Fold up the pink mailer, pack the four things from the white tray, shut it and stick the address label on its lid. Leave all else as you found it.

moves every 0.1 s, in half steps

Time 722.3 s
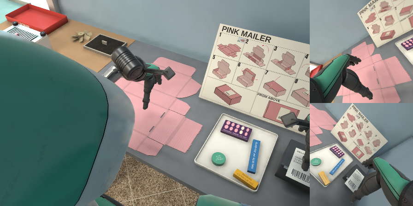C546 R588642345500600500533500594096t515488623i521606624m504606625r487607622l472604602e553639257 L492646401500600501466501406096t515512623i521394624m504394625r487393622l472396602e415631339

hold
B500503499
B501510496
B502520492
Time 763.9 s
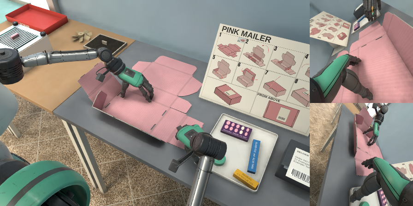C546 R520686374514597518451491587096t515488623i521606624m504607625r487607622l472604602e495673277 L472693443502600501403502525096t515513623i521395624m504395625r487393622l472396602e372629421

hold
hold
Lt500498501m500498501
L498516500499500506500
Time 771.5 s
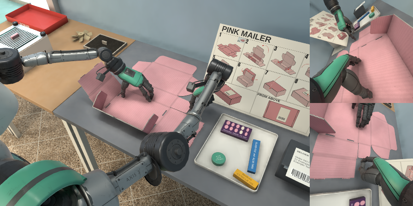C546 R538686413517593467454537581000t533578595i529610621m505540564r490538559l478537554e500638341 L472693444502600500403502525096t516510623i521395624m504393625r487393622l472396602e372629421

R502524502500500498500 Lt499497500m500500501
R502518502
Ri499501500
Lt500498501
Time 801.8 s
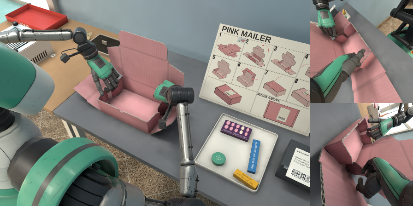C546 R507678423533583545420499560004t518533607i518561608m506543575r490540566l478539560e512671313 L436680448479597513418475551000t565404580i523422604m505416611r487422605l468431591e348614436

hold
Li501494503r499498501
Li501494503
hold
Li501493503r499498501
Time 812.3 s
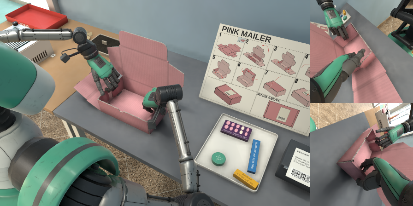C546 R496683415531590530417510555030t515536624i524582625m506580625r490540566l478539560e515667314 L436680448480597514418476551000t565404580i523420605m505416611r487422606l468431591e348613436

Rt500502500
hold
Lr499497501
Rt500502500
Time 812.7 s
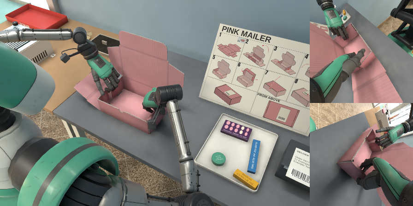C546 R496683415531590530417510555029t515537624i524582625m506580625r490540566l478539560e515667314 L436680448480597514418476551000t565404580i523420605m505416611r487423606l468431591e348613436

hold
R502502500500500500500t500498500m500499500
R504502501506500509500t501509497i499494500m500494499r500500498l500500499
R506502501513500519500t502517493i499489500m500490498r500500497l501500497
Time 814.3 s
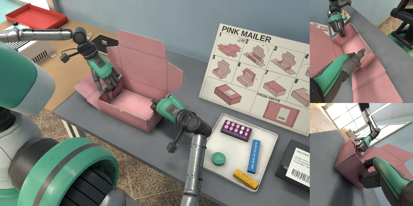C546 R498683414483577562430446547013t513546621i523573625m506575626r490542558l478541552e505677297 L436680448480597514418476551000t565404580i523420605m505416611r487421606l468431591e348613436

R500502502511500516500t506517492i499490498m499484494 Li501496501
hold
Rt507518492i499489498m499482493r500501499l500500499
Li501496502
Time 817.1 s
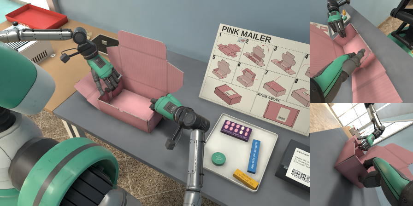C546 R498683414488581558426454549012t514546623i524573625m507574626r490543556l478542551e508674298 L436680448480597514418476551000t565404580i523420605m505416611r487422606l468431591e348613436

R504502501516500523500
R502502498516502521500t506521490m499482493
R502502500509502514500
R502500502505500507500
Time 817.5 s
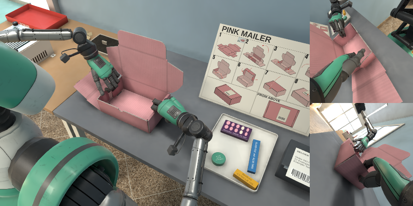C546 R498684414480574564432442546012t513547622i524573625m507575627r490543556l478542551e504677296 L436680448480597514418476551000t565404580i523420605m505416611r487422606l468431591e348613436

R502498502t508519491m499480492
Li501497502
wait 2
R500498502
R498498502 Li502497502
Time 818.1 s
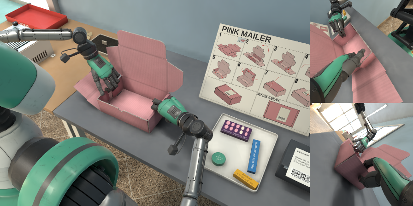C546 R498683414480574564432442545012t514547622i524573625m507575627r490543556l478542551e504678297 L436680448480597514418476551000t565404580i523420605m505416611r487422606l468431591e348613436

Rt509519491m498479491
hold
Lr499497502
hold
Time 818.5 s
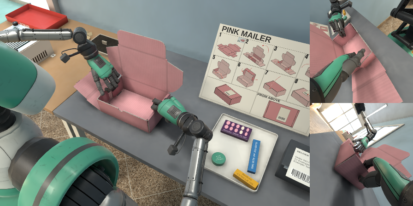C546 R498683414480574564432442545012t514546622i524573625m507575627r490543556l478542551e504678297 L436680448480597514418476551000t565404580i524420605m505416611r487422606l468431591e348613436

R498498502497500495500
R495496503489500484500
R495496505483500474500 Li501496502
R493498505479500470500
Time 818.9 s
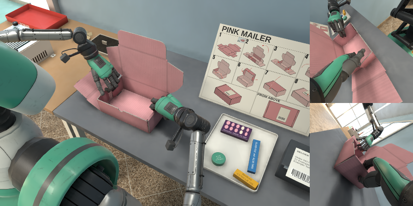C546 R498683414491582557425457550012t515545623i524572625m506573625r490543556l478542551e508674297 L436680448480597514418476551000t565404580i524420605m505416611r487422606l468431591e348613436

R493498505479500470500
R493498505479500470500t509522489m499484493
R495498505479500470500 Li500496503
R495498505479500470500t507525488i499491498m499487495
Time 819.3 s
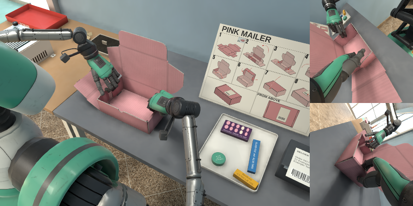C546 R497683415510589544418483554012t518543624i524570624m506570624r490543556l478542551e514669303 L436680448480597514418476551000t565404580i523419605m505416611r487421606l468431591e348613436

R495500505479500470500
R495502505478500467500
Li501497502
R504504499500502500500t504527486m500491497
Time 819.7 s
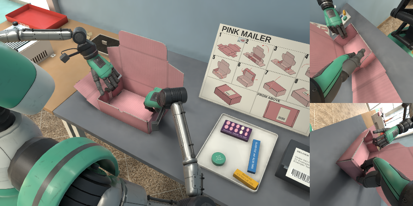C546 R497682415526591534417503555012t519541625i523569624m505568623r490543556l478542551e517665311 L436680448480597514418476551000t565404580i523419605m505416611r487421606l468431591e348613436

R507506497511502516500 Lr499498501
R509506498514502523500
R507504497514500523500
R506504499514500523500t503526487
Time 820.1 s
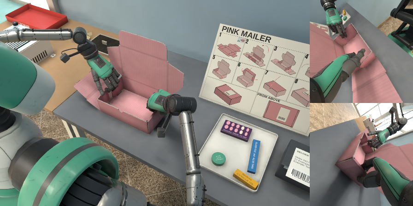C546 R497683414511590543417485554012t517543624i524570624m505570624r490543556l478542551e516667305 L436680448480597514418476551000t565404580i523419605m505416611r487422606l468431591e348613436

R504504499514500523500
R504502499516502523500 Li501497501
R504502499516502523500 Lr500498501
R506502501516502523500t505524488m500487495
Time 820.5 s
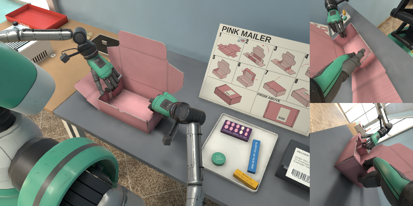C546 R498683414497585552422465552012t516544623i524571625m505572625r490543556l478542551e512670299 L436680448480597514418476551000t565404580i523419605m505416611r487422606l468431591e348613436

R506502501516502523500
R504502501516500523500
R504502501516500523500t505521490i498489497m500484494
R504502501516500523500
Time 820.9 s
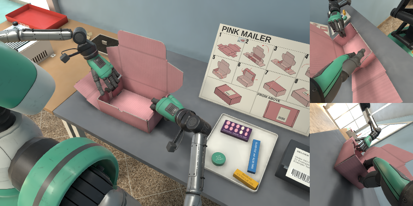C546 R498683414484577561429448547012t514546622i524572625m506574626r490543556l478542551e508674297 L436680448480597514418476551000t565404580i523419605m505416611r487422606l468431591e348613436

R502502500513502519500 Li501497502
R502500500t507520491m499481492
Lr499497501
R500498502502500502500
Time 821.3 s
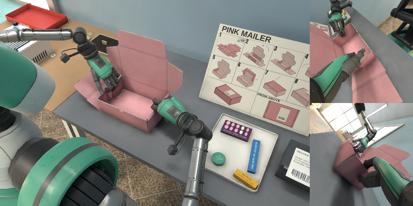C546 R498683414480574564432442545012t514546622i524572625m506574626r490543556l478542551e505676296 L436680449480597514418476551000t565404580i523419605m505416611r487422605l468431591e348613436

Lm500501499
hold
Lr499498502
R500500502498500498500 Li501497502
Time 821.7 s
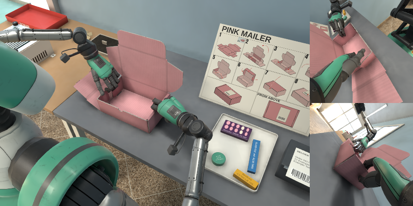C546 R498683414480574564432442545012t514546622i524572625m506574626r490543556l478542551e505677296 L436680448480597514418476551000t565404580i523420605m505416611r487421605l468431591e348613436

R497498504491500486500
R495496505482500476500
R495496505479500471500
R495498505479500470500
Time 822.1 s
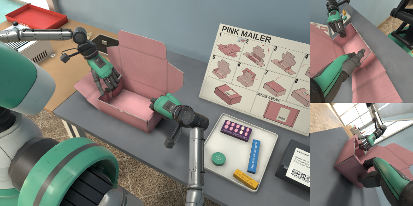C546 R498683414494584554423462551011t516544623i523570624m505571624r490543556l478542551e511672298 L436680448480597514418476551000t565404580i523420605m505416611r487422606l468431591e348613436

R495498505479500470500
R495498505479500470500t506523489m500486494
R495498505480500468500
R495500503480500468500t504526488i499491498m500487496
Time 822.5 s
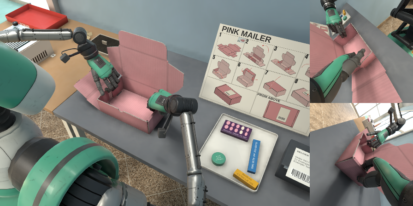C546 R498683415512590543418485555011t517543624i523569624m506569623r490543556l478542551e516666304 L436680448480597514418476551000t565404580i523419605m505416611r487422606l468431591e348613436

R495502503477500469500
R497504504484500477500t503523490i500492499m500490498 Li501498502
R502504500496502497500t503527487i500491499m500490497
R505506497508502514500t502528486
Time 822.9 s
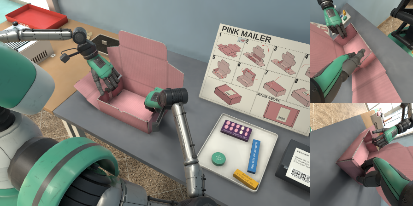C546 R497682415523591535417500556011t518542625i523569624m505567623r490543556l478542551e518664310 L436680448480597514418476551000t565404580i523419605m505416611r487422606l468431591e348613436

R507506497514500523500 Lr498498502
R507506497514500523500i499491498
R506506499514500523500
R504504499514500523500 Lr499498502
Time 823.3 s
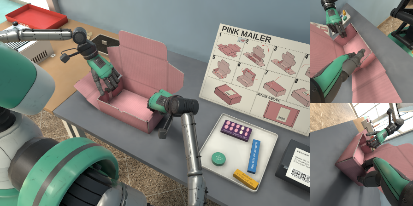C546 R498683414509589545418481554011t517543624i523569624m506569624r490543556l478542551e516666303 L436680448480597514418476551000t565404580i523420605m505416611r486422606l468431591e348613436

R504504499516500523500t502526487m500488496
R504504499516500523500
R504502499516502523500 Lr499497502
R504502501516502523500
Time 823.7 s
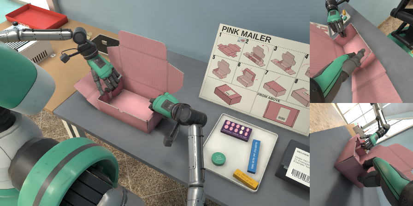C546 R498683414495584554423462551011t515544624i523570625m506571625r490543556l478542551e513670298 L436680448480597514418476552000t565404580i523420605m505416611r486423606l468431591e348613436

R504502501516502523500 Lr499496502
R504502501515500525500t504524488m499484493
R504502501516500523500 Lr499496501
R504502501514500521500t505522490i499489497m499482493
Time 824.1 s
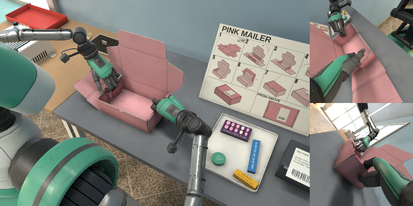C546 R498683414482576563431445546011t514546623i524571625m506574626r490543556l478542551e508674296 L436680448480597514418476551000t565404580i523420605m505416611r486422606l468431591e348613436

hold
Lr500496502
hold
hold
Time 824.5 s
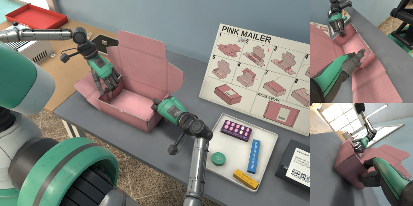C546 R498683414480574564432442545011t514546623i524570625m506574626r490543556l478542551e506675296 L436680448480597514418476551000t565404580i523420605m505416611r487421606l468431591e348613436

Li501497501r499497502
Rt507520490m500480491
R500500502500500500500 Li501496501r499498502
R497498504492500488500
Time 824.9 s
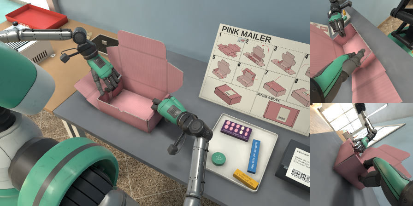C546 R498683414481575563431444546010t515546623i524570625m507573626r490543556l478542551e506675296 L436680448480597514418476551000t565404580i523420605m505416611r487421606l468431591e348613436

R495498505484500477500
R493498505481500472500
R493498505479500470500
R493498505479500470500t505522489m498484493
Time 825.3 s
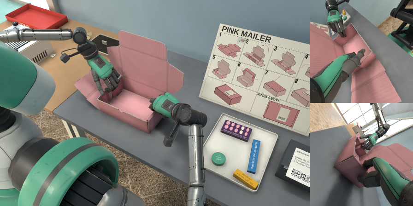C546 R498683414499586552421467552010t516544623i524569624m507570624r490543556l478542551e513669298 L436680448480597514418476551000t565404580i523419605m505416611r487422606l468431591e348613436

R495498505479500470500
R495500505479500470500t504524488m499487495 Li500498502
R495500505477500469500
R495502503478500467500
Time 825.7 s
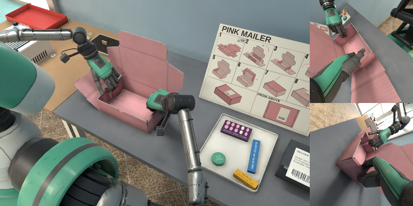C546 R497682415518591538417494555009t517544624i523568624m505567622r490543556l478542551e518665305 L436680448480597514418476551000t565404580i523419605m505416611r487421606l468431591e348613436

R497502504483500472500t502521490i499494498m500492498 Lr499498501
R500504500493500493500t502524488i499493498m500492498 Li501499502
R504504499506500511500t501526487i499492498m500491498
R507504497514500521500
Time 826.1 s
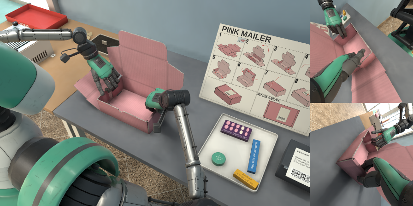C546 R497682415521591537417497555009t517543624i523568623m505567622r490543556l478542551e518663308 L436680448480597514418476552000t565404580i523419605m505416611r487422606l468431591e348613436

R507504497516500523500
R504504499514500523500
R504504499514502523500
R504502499514502523500
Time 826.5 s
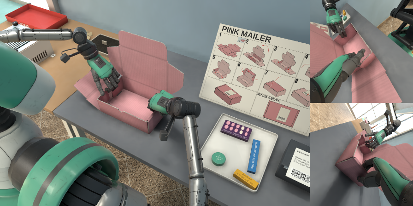C546 R498683414506588547419477554009t516544624i523569624m505569624r490543556l478542551e516666302 L436680448480597514418476551000t565404580i523420605m505416611r487422606l468431591e348613436

R504502499516500523500
R504502499516500523500t503524489m500487496
R506502499516500523500 Li501498502
R506502501516502523500
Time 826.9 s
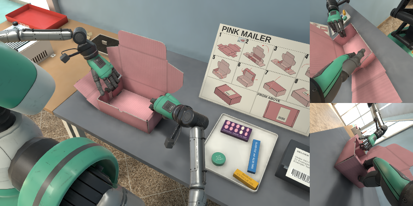C546 R498683414491582556424458550010t515546623i523570624m505572625r490543556l478542551e513669297 L436680448480597514418476551000t565404580i523420605m505416611r487422606l468431591e348613436

R504502501514502523500t503522489i499490497m500484493
R504502499514500523500
R504502501514500523500
R504502501509500514500t505519490i499489497m499481492 Li501497502
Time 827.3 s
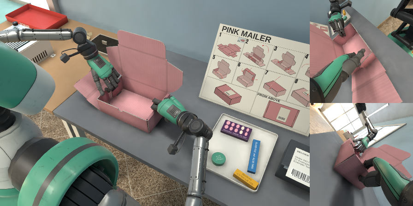C546 R498683414480574564432442545009t513548622i524570624m506574626r490543556l478542551e508674295 L436680448480597514418476551000t565404580i523420605m505416611r487422606l468431591e348613436

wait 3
Rt506518492
hold
Lr500497502
hold
hold
Lr499497502
hold
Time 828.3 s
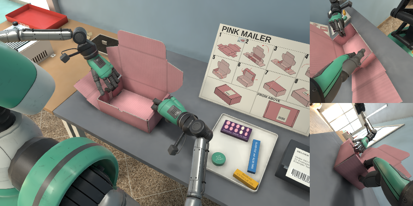C546 R498683414480574564432442545010t514547622i524570624m506574626r490543556l478542551e507675295 L436680448480597514418476551000t565404580i523420605m505416611r487422606l468431591e348613436

hold
R498498502494500491500
R497496504486500479500 L496512499
R495496503483500474500t507519491 L496500499
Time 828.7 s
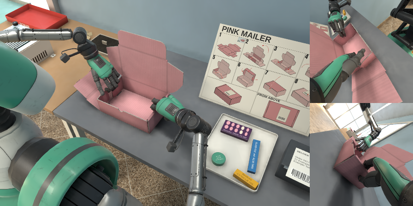C546 R498683414487580559427453549009t514546623i524569624m505572625r490543556l478542551e510672296 L436680448480597514418476551000t565404580i523419605m505416611r487421606l468431591e348613436

R495498503483500474500 L494484501499500504500
R495500503483500474500 L489466506498496500500
R495500503483500474500 L481450515495492493500i500500499r500501499
R496504501483500472500t504521490m500486494 L455452532490482480500i499502498r501502498
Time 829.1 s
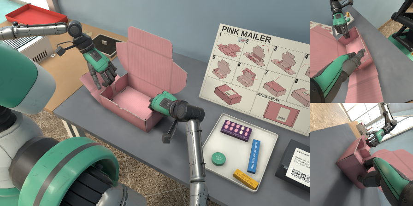C546 R498683415504588548419474553008t517545623i524569624m505569623r490543556l478542551e516667299 L433673450483598510415480549000t565404580i524418606m505416611r486419607l468431591e345612435

R496508501481500472500 L429462551484472466500r501503498
R493514503479500471500t502521490m500488496 L405476559483470464500
R493522503479500473500 L396488555486470469500r500501500
R496528501482500476500 L394506544490470476500
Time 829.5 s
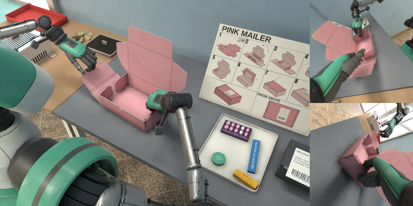C546 R498683415520590538417495555008t517545624i523569624m505566622r490543556l478542551e518663306 L417668460504600499405504532000t565404580i523419605m505416611r487422606l468431591e325617425

R498536500484500479500t502527485m501492498 L399526537496470481500
R500560500 L413558528498466489500
R500580500491500496500 L433576522498466498500
R502574498 L465556514498478502500
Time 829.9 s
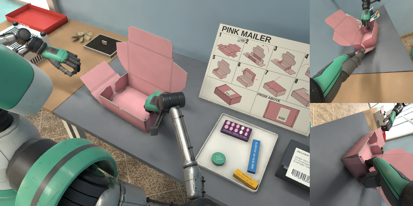C546 R497686415529589535417504556010t514544623i523570624m505567622r490544555l478542551e518663308 L397680465514599499401514507000t565404580i523419605m505416610r487422606l468431591e311620413

L492524509
R505506507500500502500 L511496506500502500500
L511494504
R505508507500500500500
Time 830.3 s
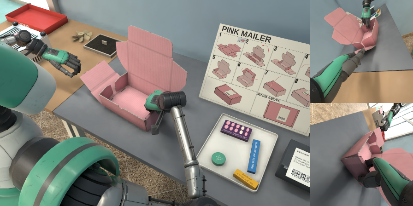C546 R498685416528589536417503556008t515545623i524570624m506568623r490543556l478542551e518664308 L398680466514599499401514507000t565404580i523419605m505416610r487422606l468431591e311621412

Rt504525487m500489497
hold
R500508500
R500506500
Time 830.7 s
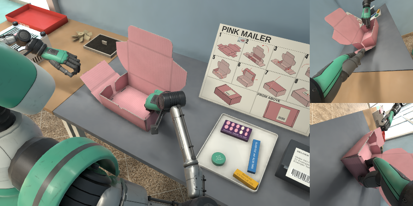C546 R498685416528589536418504556008t515545623i524570624m506568623r490543556l478542551e518664309 L398680466514599499401514507000t565404580i523419605m505416610r487422606l468431591e311621412

R500504498
hold
Lt507509506i500498507m500498502r500501500
Lt511537524i500490516m500496505r500511496l501504499
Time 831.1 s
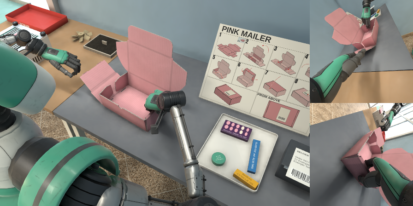C546 R498685416528589535418504556008t515546623i524570624m506568623r490543556l478542551e518663309 L398680466514599499401514507000t566405581i523419606m505416611r487422606l468431591e311621412

Lt495569540i500481519m501486512r501525486l503513495
R500504500 Lt458589539i501476511m501484512r503534469l507526484
Lt447575523i500489505m501484509r503527466l509526475
Lt454546505i500499501m501491503l508516478
